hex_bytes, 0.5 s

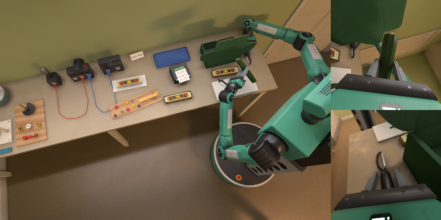R 561 1446 901, 3 63 -78, -100 0 -4, 48. L 463 1254 665, 58 -9 81, 29 -91 -31, 42. Base. Camera 1461, -2 95 31, 100 2 0

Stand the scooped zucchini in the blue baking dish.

9597A96D58008008008FA800800800800800800A74800800800
